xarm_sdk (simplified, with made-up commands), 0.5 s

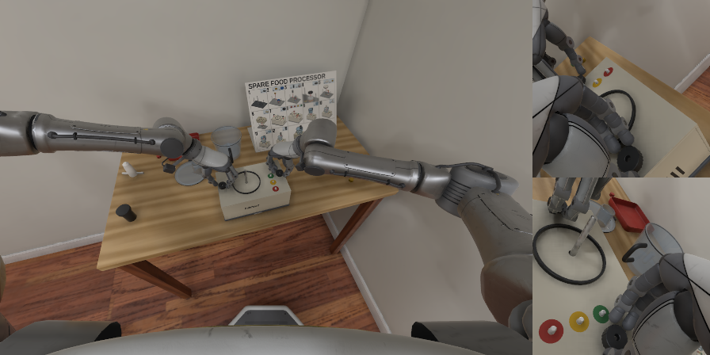R 600 -47 128, 1 -1 -100, 58 82 0, 27, tips 15 29 134, 25 71 135, 6 73 135, -11 46 62. L 546 152 128, 0 1 -100, -5 100 1, 27, tips 15 -28 134, 26 -71 135, 6 -72 135, -11 -46 60. Base. Head 0 52. Camera 131 1 689, 62 0 -79, 0 -100 0
right.set_servo_cartesian([599.8, -46.9, 128.0, 180.0, 1.0, 144.7])
right.set_gripper_position(220)
right.move_thumb(15.0, 28.9, 133.6)
right.move_index(25.2, 71.0, 135.0)
right.move_middle(6.4, 72.8, 135.1)
right.move_ring(-10.8, 45.9, 62.1)
left.set_servo_cartesian([546.5, 152.5, 128.5, 179.6, 0.0, -177.0])
left.set_gripper_position(224)
left.move_thumb(14.9, -28.1, 134.0)
left.move_index(25.5, -70.7, 135.0)
left.move_middle(6.5, -72.4, 135.3)
left.move_ring(-10.6, -46.2, 60.2)
base.move(0.0, 0.0, 0.0)
head.move(0.0, 51.6)

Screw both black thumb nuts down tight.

right.set_servo_cartesian([600.2, -47.9, 127.4, 179.8, 0.0, 189.0])
right.set_gripper_position(268)
right.move_thumb(15.1, 26.6, 133.8)
right.move_index(25.2, 74.8, 135.1)
right.move_middle(6.4, 75.7, 135.0)
right.move_ring(-10.7, 43.3, 70.7)
left.set_servo_cartesian([545.5, 150.1, 127.7, 180.7, 0.1, -133.2])
left.set_gripper_position(271)
left.move_thumb(14.2, -25.4, 134.2)
left.move_index(25.4, -75.0, 135.0)
left.move_middle(6.5, -74.9, 135.3)
left.move_ring(-10.6, -43.4, 70.9)
base.move(0.0, 0.1, 0.0)
